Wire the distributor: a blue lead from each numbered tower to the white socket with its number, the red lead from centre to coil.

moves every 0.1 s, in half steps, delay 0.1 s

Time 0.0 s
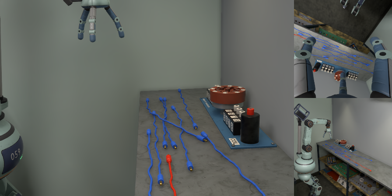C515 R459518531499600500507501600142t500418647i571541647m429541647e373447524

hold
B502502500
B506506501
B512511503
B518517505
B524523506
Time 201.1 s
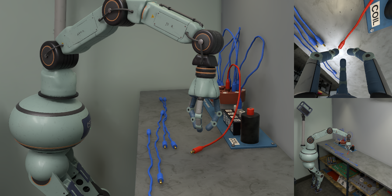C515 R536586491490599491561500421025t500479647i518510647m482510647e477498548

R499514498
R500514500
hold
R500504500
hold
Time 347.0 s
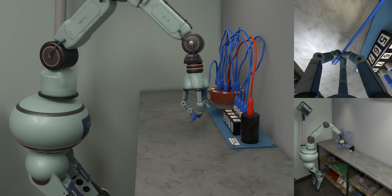C515 R541589541507598484587486453001t500485646i503502647m494504642e472474576

R512442541501534459500i479487483
R513446543505534458500t500517491m512493492
R513450543508532455500
R513454543511528456500
R512458541514526456500
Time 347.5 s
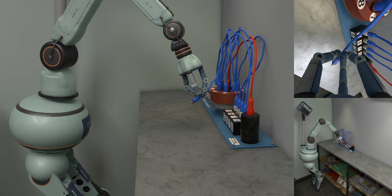C515 R546574552541589481556459428001t500486646i503502647m494504642e458461585

R512462539515524458500
R514466540517520456500
R513468543521518456500
R512470541522516457500
R514474540524512459500
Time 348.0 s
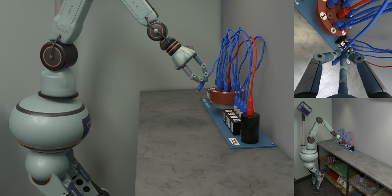C515 R550564563570569484523456413001t500486646i503502647m494504642e450456589

R513478536523510462500t500519490i477486481m514492491
R513480536524508463500
R513482536526506462500t500518490m513492491
R514486535526504462500t500517491i478486483m512493492
R514488535526502465500t500520488i475484478m516490488
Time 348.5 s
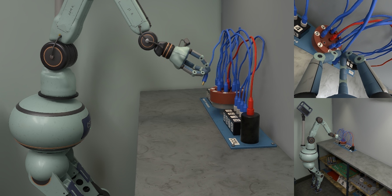C515 R555558573590543490502473404001t500486646i503503647m494504642e453458590

R513492533524500466500t500524486i471482473m520488485
R518496529523498467500t500518490i477485481m514492491
R522502526521498471500t500520489i474484478m516490489
R528512519515498481500t500519490i476485481m514492491
R531520511509498488500t500517491i478486483m512493492
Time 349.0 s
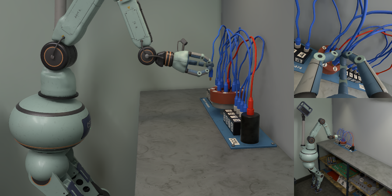C515 R561557581598519497498493400001t500486646i503503647m494504642e465465589

R529524505
R523524500m512492492
R513518500
R506510501
R502506499
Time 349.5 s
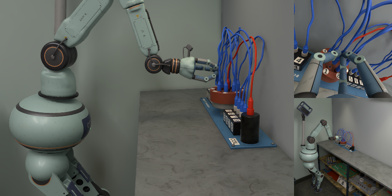C515 R566562581599516498499494400001t500486646i503503647m494504642e471471589

hold
hold
hold
hold
R495506504502500496500
R491512505503500495500
